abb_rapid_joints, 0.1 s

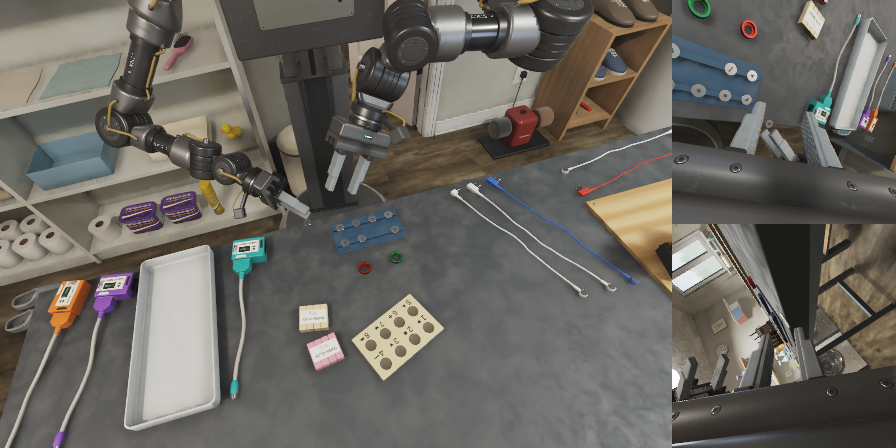R joints 16 43 -64 116 5 -14 -40, 443 -82 856, 60 75 -28, -37 -5 -93, 25. L joints 78 22 -81 119 -70 -32 11, 503 10 984, 39 -46 -80, 14 -82 55, 42. Torso joints 769. Camera 973 -19 1479, -61 1 -79, 14 99 -10
T_ROB_R: MoveAbsJ [15.6,43.5,-63.9,115.9,4.8,-14.0,-40.4], vmax, fine, tool0;
T_ROB_R: g_MoveTo 24.6;
T_ROB_L: MoveAbsJ [78.3,22.2,-81.1,118.8,-69.6,-32.3,11.1], vmax, fine, tool0;
T_ROB_L: g_MoveTo 41.6;
Set_torso [768.5];

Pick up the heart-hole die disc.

T_ROB_R: MoveAbsJ [15.7,43.3,-63.9,115.6,4.8,-13.7,-40.4], vmax, fine, tool0;
